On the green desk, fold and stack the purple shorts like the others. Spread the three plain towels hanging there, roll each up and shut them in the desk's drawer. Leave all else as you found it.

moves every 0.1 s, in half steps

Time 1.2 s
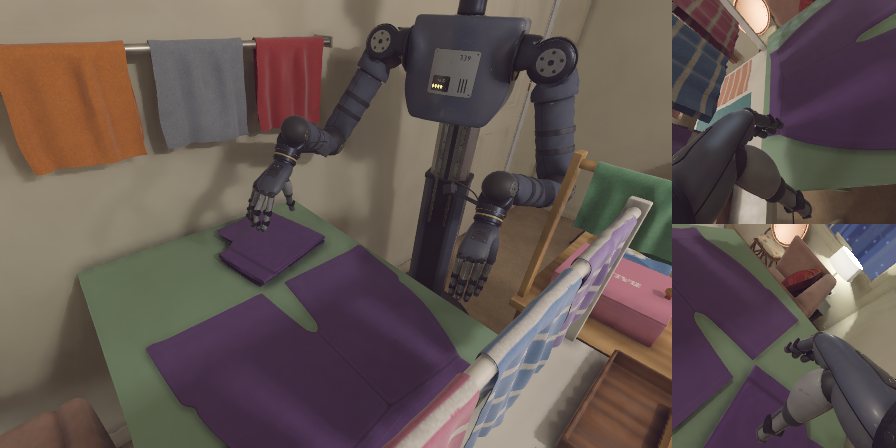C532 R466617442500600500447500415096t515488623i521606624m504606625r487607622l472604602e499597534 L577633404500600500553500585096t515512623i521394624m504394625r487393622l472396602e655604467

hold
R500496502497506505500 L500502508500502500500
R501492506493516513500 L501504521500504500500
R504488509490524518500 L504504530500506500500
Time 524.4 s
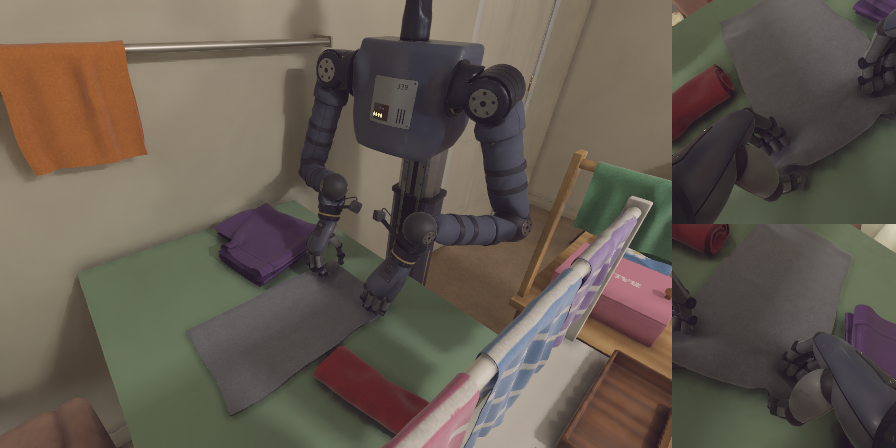C532 R503654439537593501427530439037t515521624i521573625m504573625r487574622l472576609e483620530 L531654411508593536573470561038t515479624i521427625m504427625r488426621l473424609e617617440

R503492503498500502500t500496500m500503500 L502494500t500504500m500496500r500496500
R502486502t500495500i500504500m500505500r500505500l501504500 L500484500498500502500t500505500i500496500m500495500r500496500l500496500
R500478500500500502500i500503500l501503500 L498474500i500497500r500497500l500497500
R500468500t500496500i500504500m500504500r500504500l500503500 L497468497500500502500t500504500i500496500m500497500r500497500l500496500
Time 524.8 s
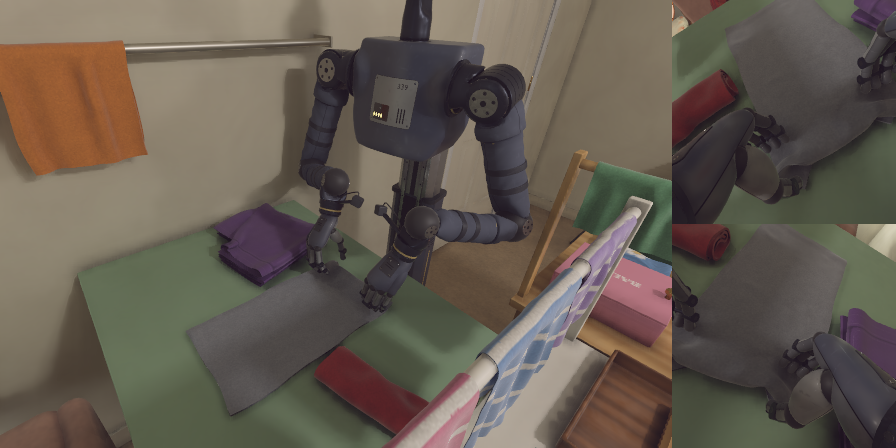C532 R503650439536593500426528439048t515516624i521578625m504579625r487579622l473581609e483620530 L531650411507593535573471562048t515485624i521422625m504421625r487421621l472419609e617617440

R500460500i500504500m500503500r500503500l500503500e491498486 L495462495t500504500i500496500m500497500r500496500l500496500
R498460498500500502500t500497500m500503500r500503500l500503500 L495462495
R497468497498498502500t500497500i500502500 L493466494498500502500i500498500m500498500
R495476495495498503500t500498500 L490474491495500505500r500499500
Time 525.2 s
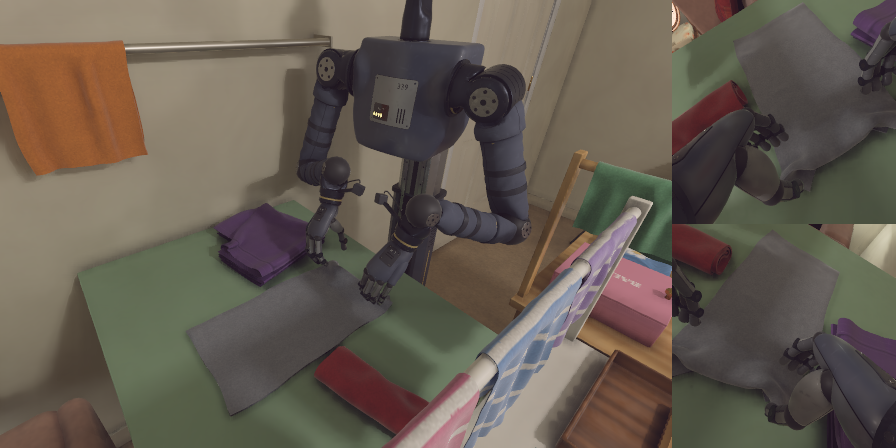C532 R503642438535594499426527438055t515512624i521582625m504582625r487582622l473584609e482620527 L529642410505594534574474562054t515488624i521418625m504418625r487418621l472416609e615617437

R490480491494500509500i500501500m500501500r500501500l500501500 L484482488494500509500t500501500i500499500m500498500r500499500l500499500
R481484483493500511500i500501500 L476484480492500508500
R471486475492500508500t500499500i500501500m500501500r500501500l500501500 L467486472492500508500t500502500i500499500r500499500l500499500
R461488466492500508500i500501500r500501500 L457488465491500510500r500499500
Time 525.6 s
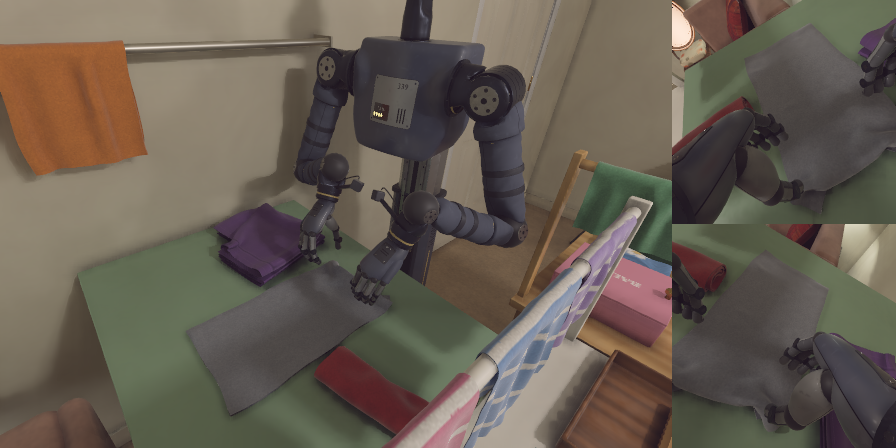C532 R497639434528596494425518437056t515511624i521583625m504583625r487583622l472586609e480619524 L523639404499596528575482563057t515489624i521417625m504417625r487417621l472414609e612618434

R452490460491500510500t500498500i500501500m500501500r500502500l500501500 L450490460491500510500i500498500m500499500r500498500l500499500
R447490455491500510500i500501500 L445490455491500510500i500499500r500499500
R441492452491500510500i500501500m500501500e469488474 L442492450491500510500t500501500i500499500r500499500
R438494447491500510500e467486472 L437494445491500510500
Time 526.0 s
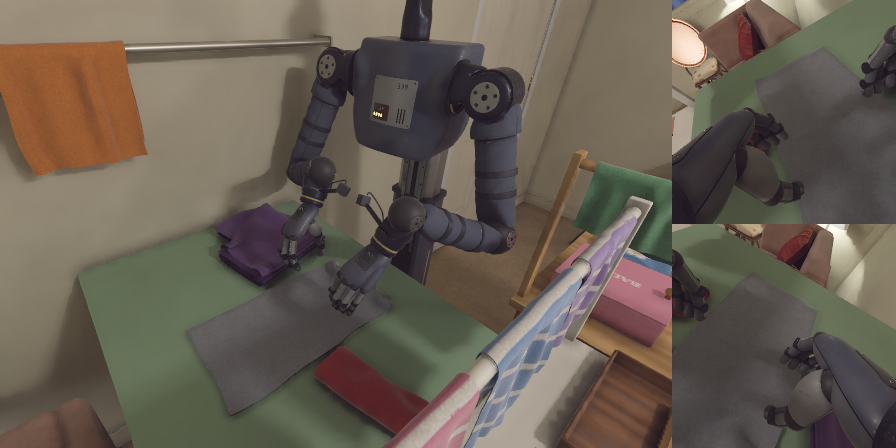C532 R485637423520597488424508436059t515510624i521584625m504584625r487585622l472587609e474617519 L510637393492597522576492564059t515490624i521416625m504416625r487416621l472413609e602619428

R438496449492502508500e473486475 L436496446492500508500
R460498468e485492484 L461498466495500505500
R488500491498500502500
R502498500 L502498502
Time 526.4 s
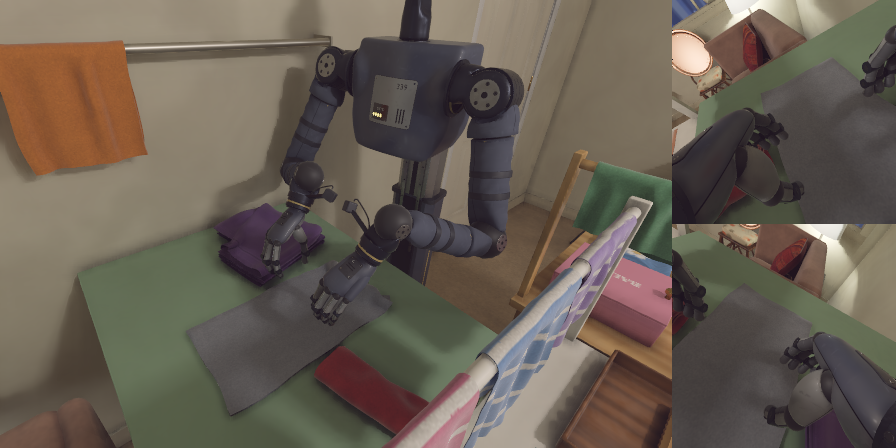C532 R477637417517597485423504436059t515510624i521584625m504584625r487585621l472587609e470615515 L502637387489597519577496564059t515490624i521416625m504416625r487415621l472413609e595619424

L502498502500500502500
L500500500
hold
hold
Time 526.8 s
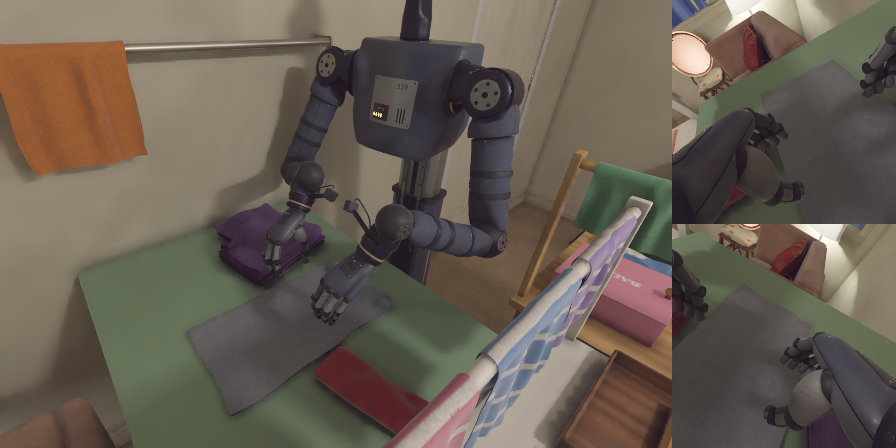C532 R478637417517597485423504436059t515510624i521584625m504584625r487585622l472587609e470615515 L502637387488597519577497564059t515491624i521416625m504416625r487415621l472413609e595619424

hold
R465504475497500503500 L465504475498500502500
R428508449497500505500 L428508449495500503500
R413512439497500505500 L414512437495500503500
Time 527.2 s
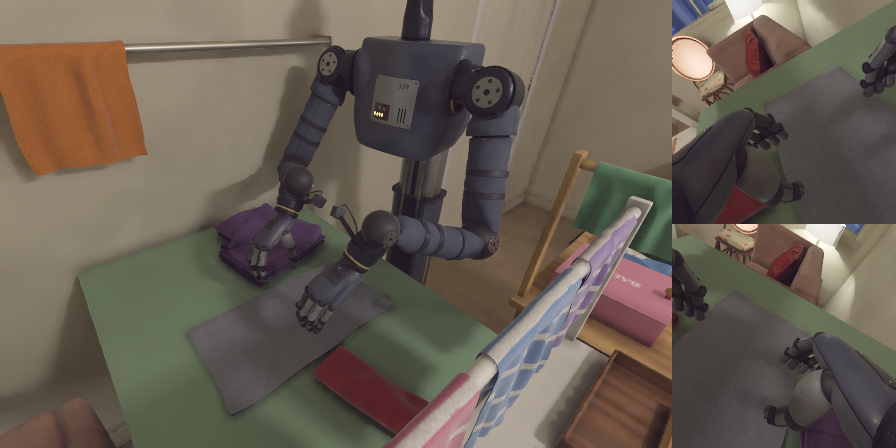C532 R468638410514598483423500436059t515509624i521584625m504584625r487585622l472587609e468614512 L492638380487598517577499564059t515491624i521416625m504416625r487415621l472414609e588618421

R417514442497500505500t500501500r500499500 L419514441495500505500t500499500r500501500e443478452
R426512448497500505500 L428512447494500507500e453476454
R435510452494500507500 L435512450494498507500e456472457
R438514455494500507500 L438514455495498505500e460470458
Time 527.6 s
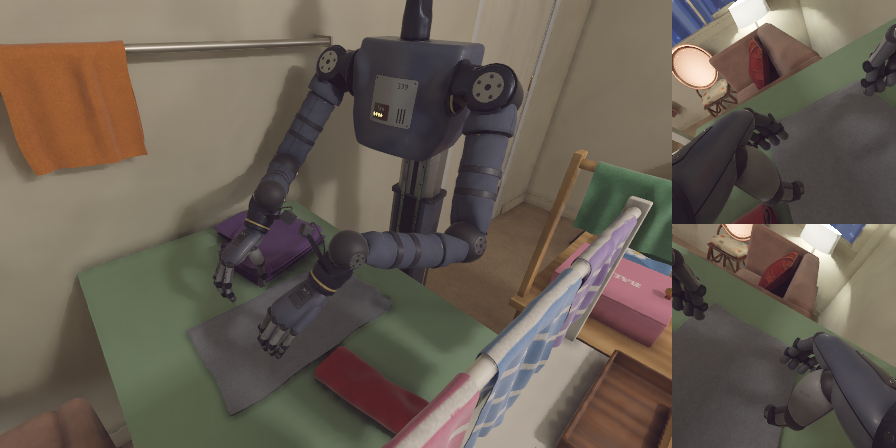C532 R451641398510598481424496436059t515510624i521584625m504584625r487584622l472587609e463610504 L476641368483598514577504564059t515490624i521416625m504416625r487416621l472414609e576612411

R440518456497500505500i500499500m500499500l500499500 L443518454493500505500t500499500i500501500l500501500e459472466
R445522455 L443522454m500501500e457468465
R447524455 L445524455500500500500e448462466
R450526458500502500500 L451524456e442462476
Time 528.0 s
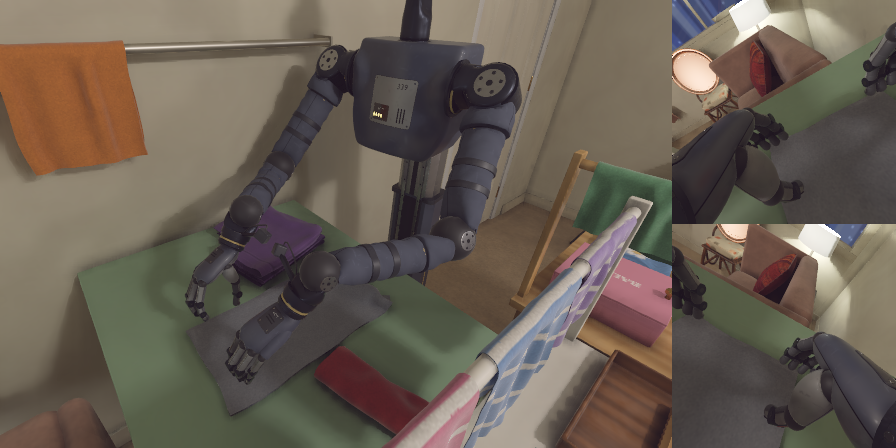C532 R439646388509598480424494436058t515510624i521583625m504583625r487584622l472585609e461605496 L464646358483598512577505564057t515489624i521417625m504417625r487416621l472415609e565605403

R456526461500502498500 L456526461
R464526471500500498500 L464528471500500498500
R474526480t500502500i500499500r500499500l500499500 L474526480t500499500i500501500r500501500l500501500
R486524489502500500500t500501500m500499500 L486524489500498500500m500501500
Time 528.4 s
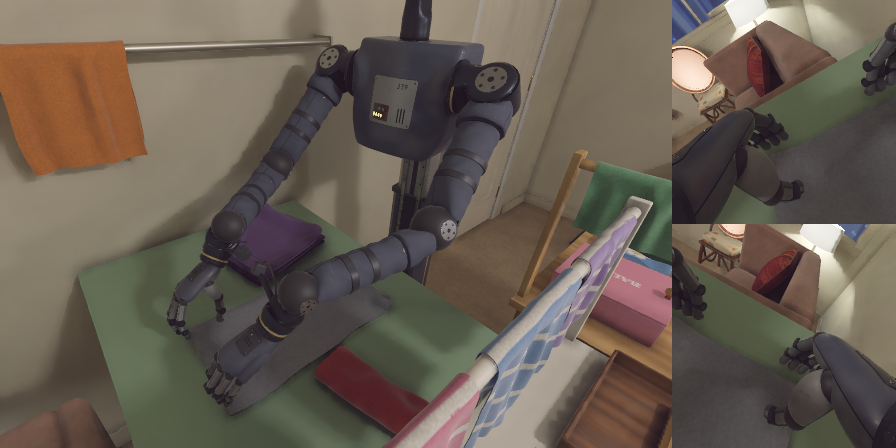C532 R431652382511598481424496436057t515511624i521583625m504583625r487583622l472585609e460601487 L457652352484598513577504564057t515489624i521417625m504417625r487417621l472415609e553597400

R497524497t500501500 L497524495500498500500m500500501r500501500
R500522500500500500500r500499500 L500524500502500498500m500501500
R500522500500502498500t500501500l500499500 L500520500t500499500r500501500l500501500
R498516498i500499500m500499500r500499500 L498516500t500495500i500503500m500502500
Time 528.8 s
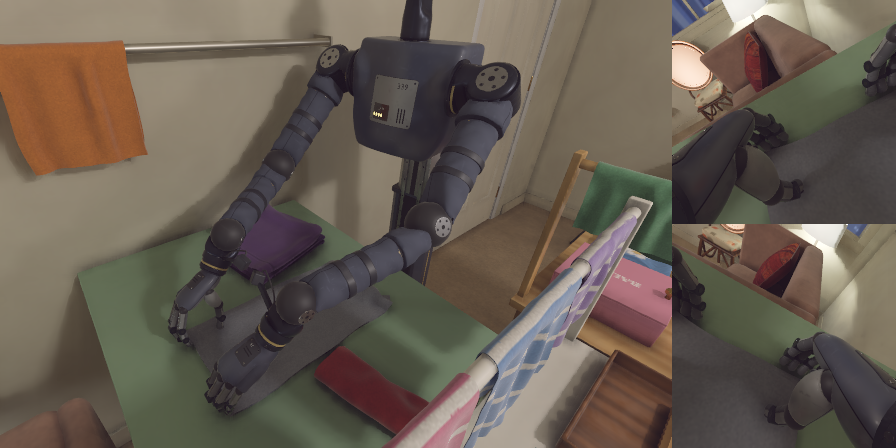C532 R431657382511598482423497436055t515512624i521582625m504582625r487583622l472584609e462600485 L457657352485598514577503564055t515488624i521418625m504418625r487418621l472416609e550596401

R497510497t500504500i500496500m500496500r500497500l500497500 L496512499t500497500m500503500r500503500l500503500
Rt501507500m500498500r500494500l500495500 L497504497t500494500i500503500m500502500r500506500l500505500
R498500500t500503500m500497500r500497500l500498500 L498500498t501484497i500508499m500505499r500507500l500506500
R497500497t500504500i500498500r500494500l500495500 L497502497t502473494i499514498m500507498
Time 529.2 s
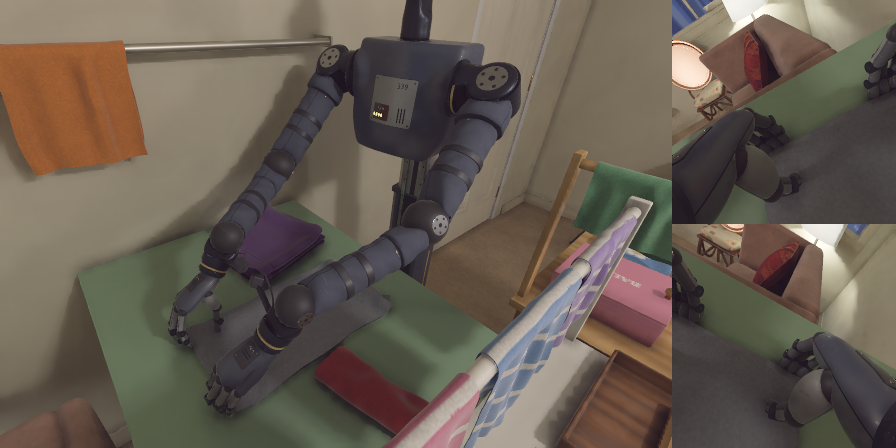C532 R431658382511598482423497436048t515516624i521578625m504579625r487578622l472580610e462600484 L456658351485598514577503564038t515476623i521425625m504422625r487424621l472422609e548594401

R495502495t501515498i500492499m500495499r500495500l500495500 L495502497t502473493i499515498m500509499r500505500l500504500
R495502495t502526495i500486498m500492499r500495500 L495500495t502481495i500512498m500509499r500506500l500506500
R495500497500500502500t502527493i499485497m500491498r500496500l500496500 L495500495i500509498m500508499r500507500l500508500
R495500497t501520493i499487497m500490498r500494500l500494500 L495500497498500502500t498521506i501493502m500500501r500502500l500502500
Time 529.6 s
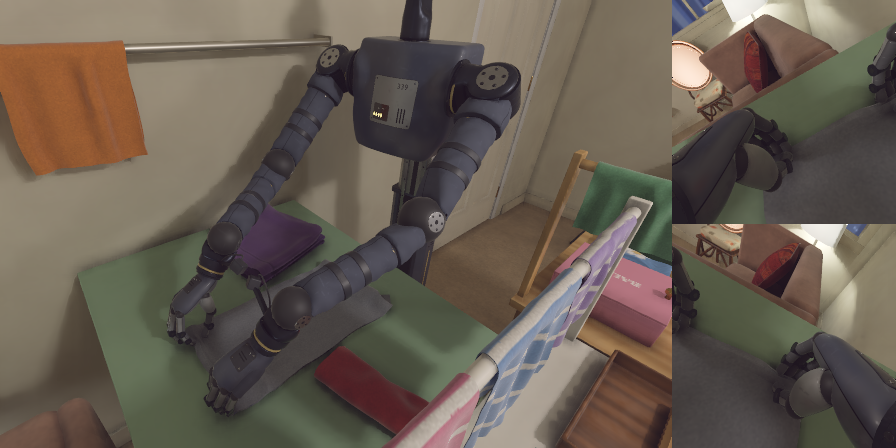C532 R429658381511598482423497436009t517542619i520563623m504570624r487572622l472574610e462599483 L455658350485598514577503564002t518454618i521440622m504433623r488431621l472429609e546593401

R495500497t501512496i500490498m500491498r500492500l500492500 L497500497t497521507i500493503m500500502r500502500l500501500
R497498495498500502500t500506499i500493499m500493499r500493500l500493500 L497500497t498517505
R497498495t500506499i500492499m500495500r500494500l500494500 L495498497500500502500t499503502i500501501m500502501r500503500l500503500
R497500497498500502500t500507498i500491498m500496500r500495500l500495500 L495500497497500503500t500495500i500502500m500501500r500505500l500506500
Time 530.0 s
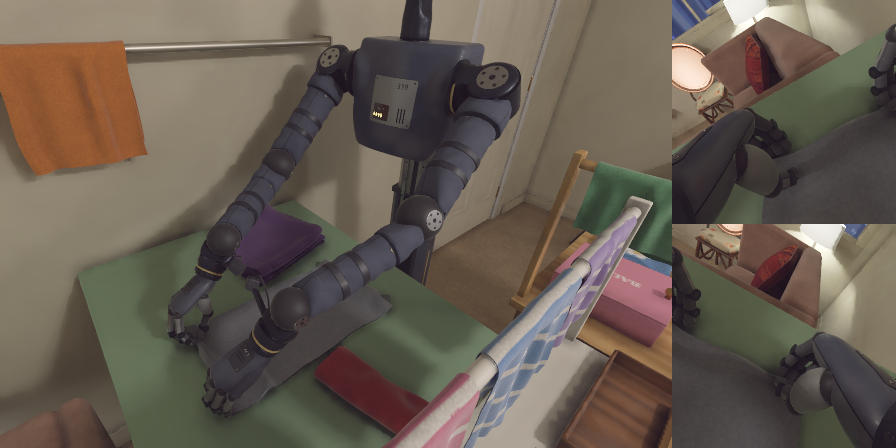C532 R428658380510598481423495436001t517545619i521561624m504562623r487563622l472565610e462599482 L453658350483598513577505564025t515473624i521433625m504432625r488433621l472431609e545592401

R495498497497500503500i500490498m501495500r500496500l500496500 L497500495497500503500t501483496i500508498m500504499r500505500
R495500497t500508497i500490497r500496500l500496500 L497500497t503473491i500513496m500507498r500504500l500505500
R497500497497500503500t500510496i499489497m500495499r500497500 L497498497497500503500t503476490i500513496m500508497r500503500
R497500497t500513495i499488496m500495499r500497500l500497500 L497500497t502485493i499509497m500506498r500503500l501503500
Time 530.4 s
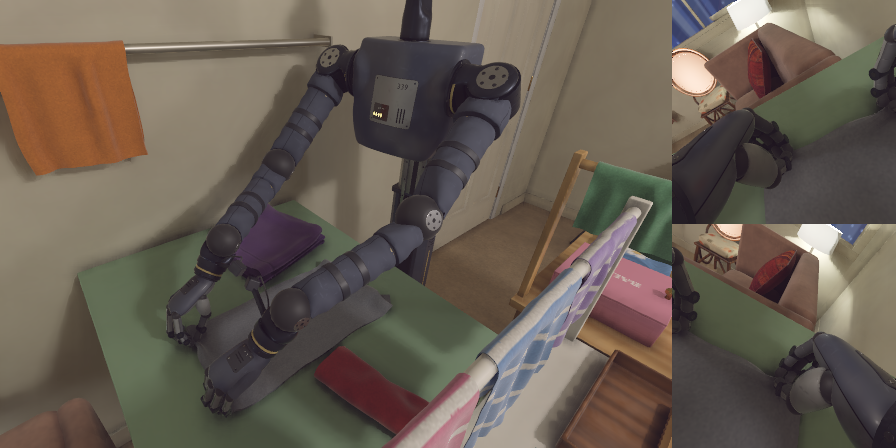C532 R427658379507597479423492436000t517545620i521559624m504559623r487558622l472560610e462599482 L453658349481598511577508564000t517451618i521442623m504440623r488438621l472437609e545592401

R496500499500500502500m500495499r500497500 L498502498498500502500t501491496i499508498m500504499r500503500l501503500
Rt501514494i500487496m500495499r500497500l501497500 L497498497
R498500498t501515493i500486495m500494498 L498500498t499513506i501499502m500500503r500502500l500502500
R497500497r500498500l500498500 Lt499513506i501500502m500500503r500502500
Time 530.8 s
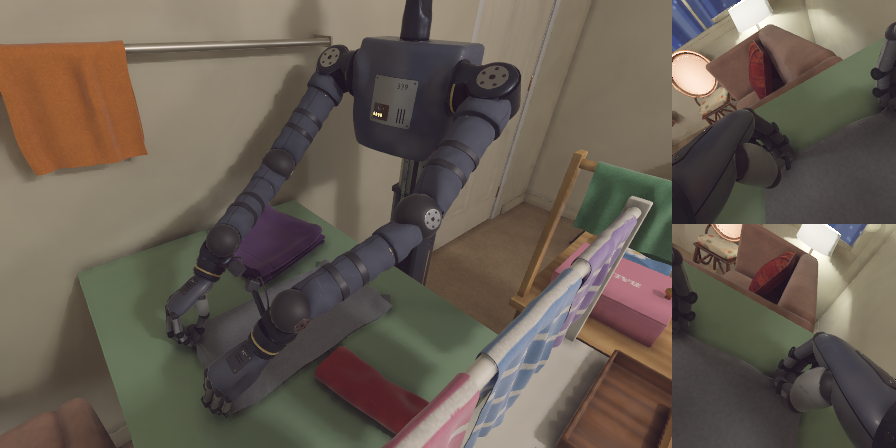C532 R427657378507597479423492436000t517549619i521555624m504556624r487555622l473557610e462598481 L452658348480598510577509564000t516456621i521442625m504442624r488441621l473440609e544591401

Rt501515493i499487495m500494498r500498500l500498500 L498500498t499510505i500501501m500501502r500503500l500502500
R498502500r500498500 L498500498502500498500t500500501m500500499r500505500l500505500
R498502500500500498500m501495498l500498500 L498500500t501486496i499507498m500503499r500505500l500505500
Rt501512495i498488495m501494498r500499500 L498500500t503477490i499512495m500505498l500504500
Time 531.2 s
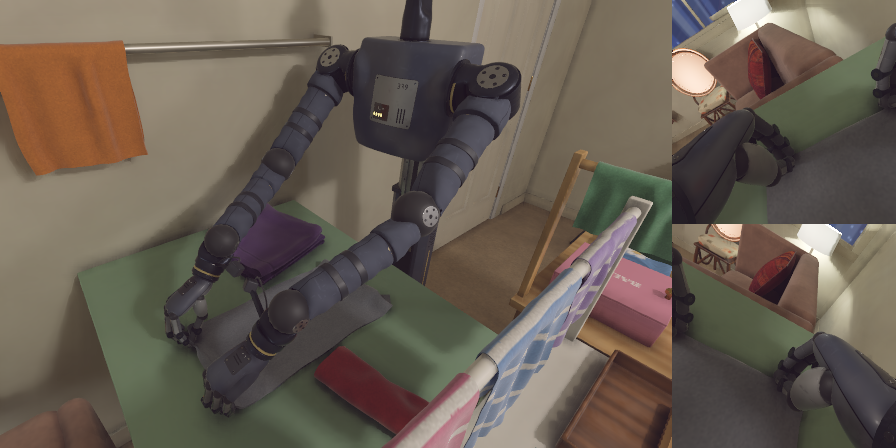C532 R426658378508597479423492436000t517550619i522556625m504555624r487553622l472555610e462598481 L452658348481598511577507564000t515455623i521445625m504444624r488446622l473444609e543589400

Ri498487495r500499500 Lt503476489i499513495m500507498
Rt501512494 Lr500502500l500501500
Rt501513493i500485494m500494497r500498500l500499500 Li500513495l500501500
Lt500506503i501502500m500500501r500503500l500504500
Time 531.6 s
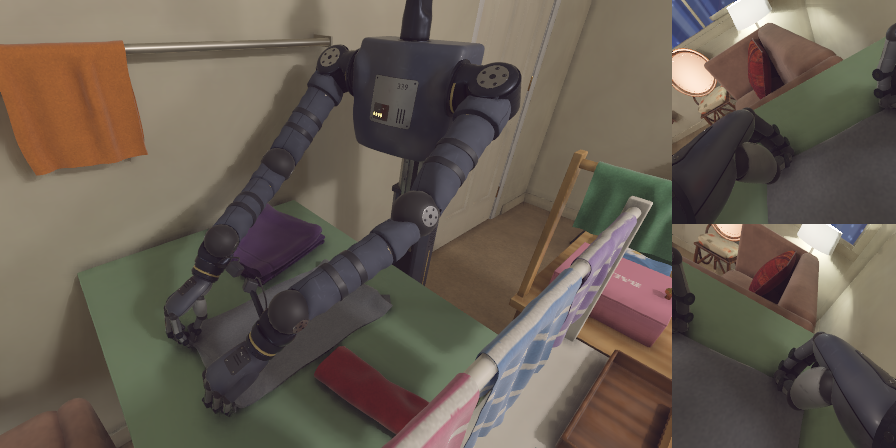C532 R427658378508597479423492436000t517550619i521556625m504555624r487551622l472554610e462598481 L452658348481598511577508564000t515451621i521444625m504447624r488448622l472446609e542589400

Rl500499500 Lt500505503i500504500m500502501r500505500l500505500
Rt502513494 Lt500503503i500505500m500503501
Lt500498501i500506500m500504501
Li500507499m500504500
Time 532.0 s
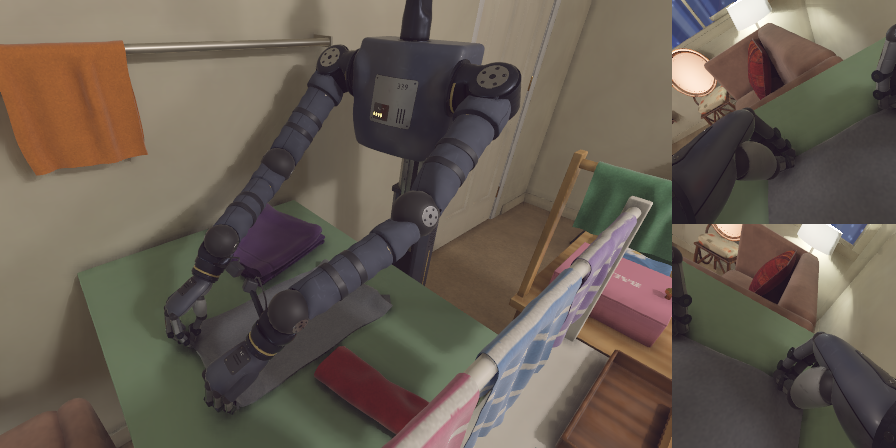C532 R427658378508597479423492436000t516551619i523556625m504555624r487551622l472553610e462598481 L452657348481598511577508564000t515456625i522446627m504450626r487453622l472451609e542589400

Rm501494497l500499500 L500502500t501496499m500501499
Lt502486495i499510496m501504498
Rm501493497 Lt503473489i498516494m501508497
Lt504468485i497518492m501510496
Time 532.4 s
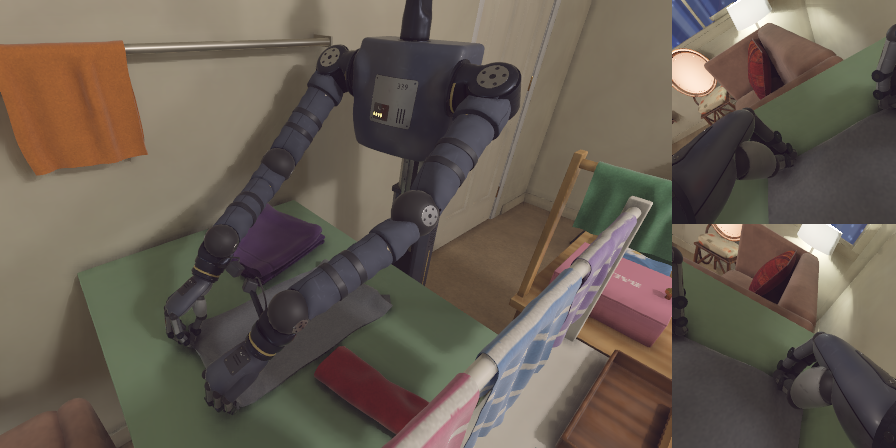C532 R427658378508597479423492436000t517551620i523556625m504555625r487551622l472552610e462598481 L452658348481598511577508564000t514454624i524451625m504451625r488453622l472451609e542589400

hold
Ri497485494r500499500
Lt505473487
hold
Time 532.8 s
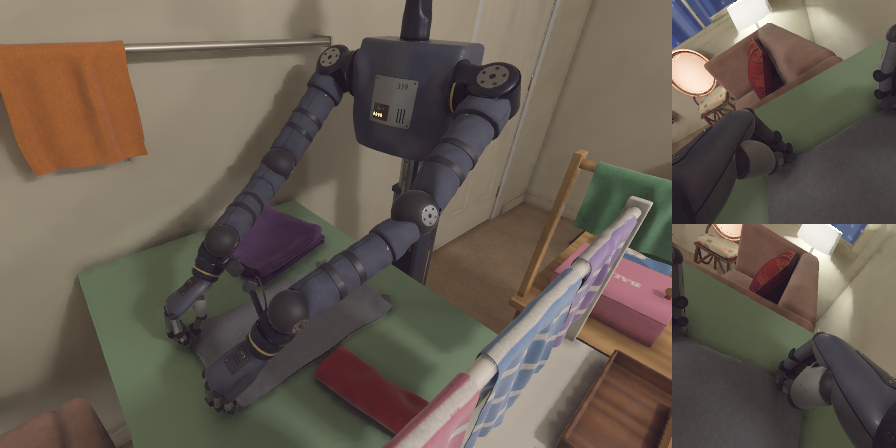C532 R427658378508597479423492436000t516550620i520557625m504554625r487550622l472552610e462598481 L452657348481598511577508564000t513450623i523452625m503451626r488453622l472451609e542589400

Rt502514493
hold
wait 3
R500496500502500498500t501512494m500494497 L502496500500500498500t505476488i496515493m502508496r500499500
R502490502t500502499i500491497m500498499r500504500l500504500 L503492503503498497500t503487494i497510496m501505497r500498500l500499500
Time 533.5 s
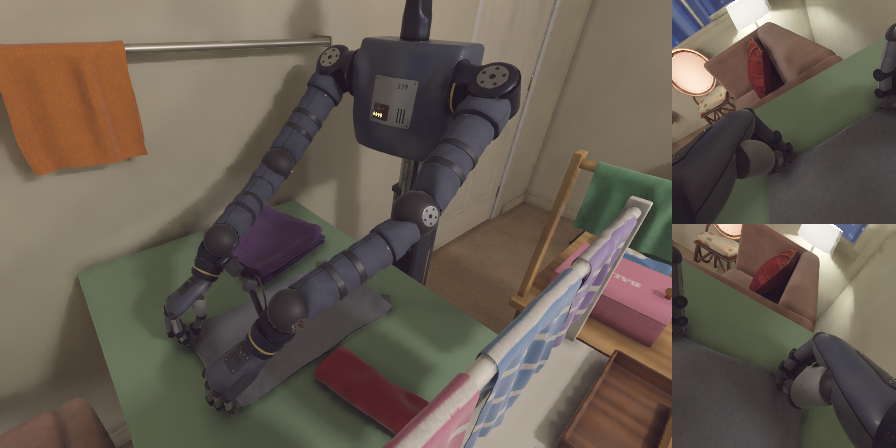C532 R427657378508598480423493436000t516550620i520557626m504554625r487550622l472552610e462598481 L452657348482598512577507564000t514450623i523451625m504451626r488453622l472451609e543589400

R503488503502500498500t499488503i501500499m500504500r500508500l500509500 L503490503t502508500i499497499m500492501r500493499l500491500
R505492505503500497500t499484505i501503500m500505501r500510500l500507500 L503488503502500498500t501507501i499498500m500499499r500496500l500495500
R505492503t499478504i500508500m500511501r501508499l500508500 L503490503t502515501i498491500m501492500r500492500l500490500
R503494503502500498500t500489502i500505500m500505500r500505500 L503494503500500498500t502509502i500496501m500497500r500496501l500497500
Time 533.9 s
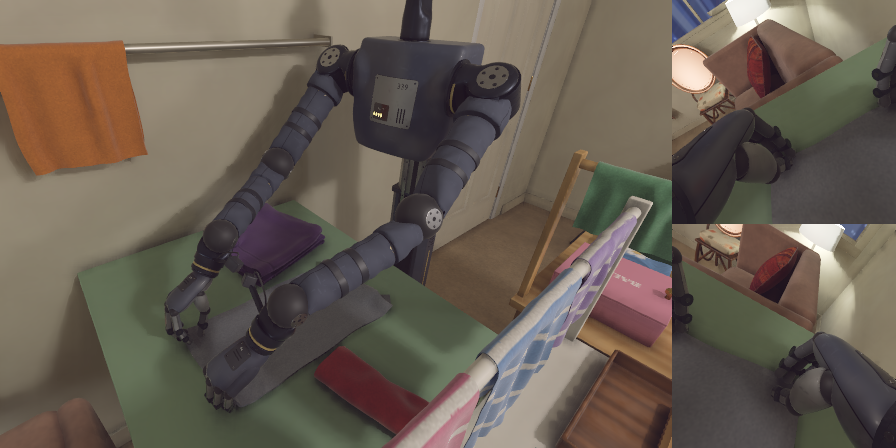C532 R428655379510598481423496436015t515532624i521561625m504562625r488560621l472562610e461598482 L453655349483598513576504564000t514459624i521445625m504445625r488445621l472442609e544591400

R503498503t500491500i500507500m500507500r500508500l501507500 L505498503t502515501i500489500m500489500r500492500l499490500
R505498503500500498500t500498500i500503500m500502500r500505500 L505500505502500498500t500504500i500497500m500497500r500496500l500497500
R507502506t500495500i500507500m500506500r500507500l500508500 L505500505t500510500i499490500m500490500r500489500l500490500
R505500503t500497500i500503500m500503500r500504500l500505500 L505500505t500503500i499497500m500497500r500496500l501498500
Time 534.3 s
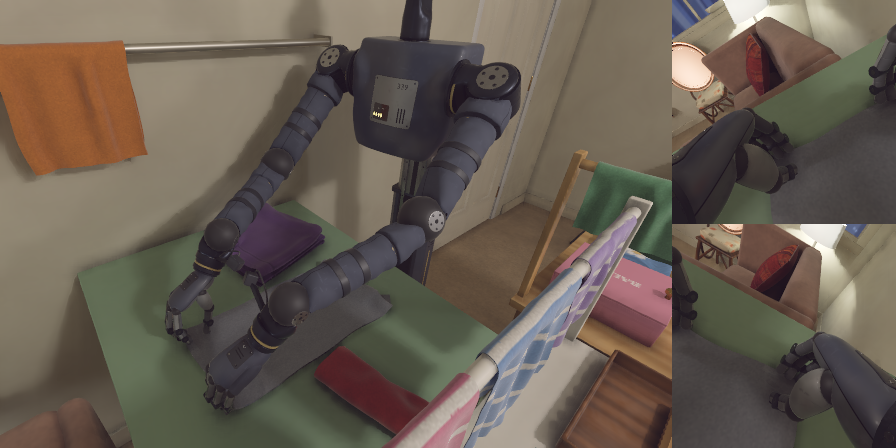C532 R429655380511598482423497436026t515526624i521568625m504567625r488568621l473570610e461598482 L454655350484598514576503564018t515469624i521437626m504437625r487436622l472434610e546592400

R505500503t500494500i500506500m500506500r500506500l500506500 L505502505t500510500i500490500m500490500r500490500l501491500
R505500505t500497500i500503500m500503500r500503500l500503500 L505500503t500503500i500498500m500498500r500498500l500498500
R505502505500500498500t500494500i500506500m500506500r500506500l500506500 L507502504500500498500t500510500i500491500m500491500r500490500l500491500
R505502505t500497500i500503500m500503500r500503500l500503500 L505502505t500503500i500498500m500498500r500498500l500498500
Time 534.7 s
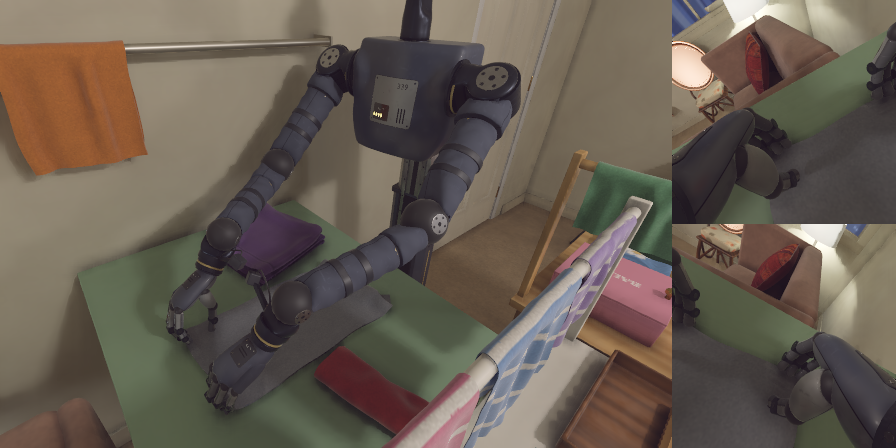C532 R430655381512598482423498436037t515521624i521573625m504573625r488574621l473576610e462599484 L455655351485598514577502564033t515477624i521429626m504429625r487428622l472427610e548594400

R505502503t500494500i500506500m500506500r500506500l500506499 L503502505t500509500i500491500m500491500r500491500l500491500
R503504503502500500500t500496500i500503500m500503500r500503500l500503499 L503502503t500502500i500498500m500498500r500498500l500498500
R503504503t500494500i500506500m500506500r500506500l500506500 L504502501502500498500t500508500i500492500m500492500r500492500l500492499
L502502500
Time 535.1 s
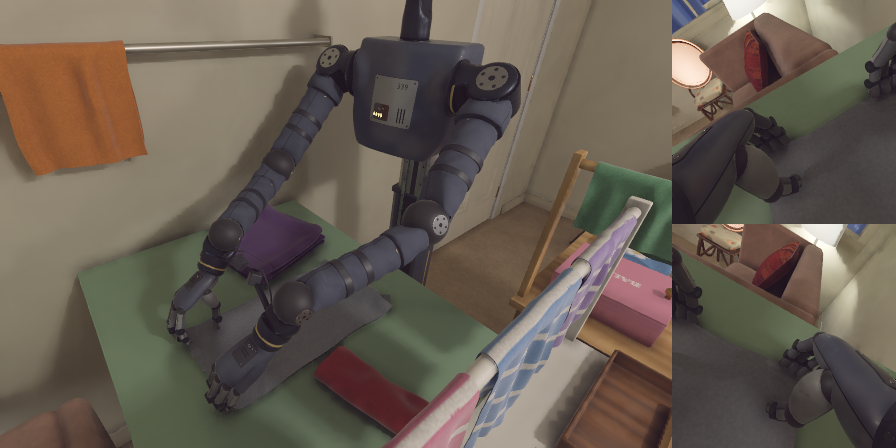C532 R431656382512598483423498436049t515515624i521579625m504579625r487580621l472582609e462600484 L456656351486598515577501564046t515484624i521422626m504422626r487422622l472420609e548594401

R502506502 L500504502500500502500r500495500
R500508502498500502500 L500508502497500503500l500498500
R502510500 L502510500497500503500
R502508500497500503500t501502500r500497500l500497500e497500503 L502508500497500503500t500498500i500501500m500501500r500504500l500504500
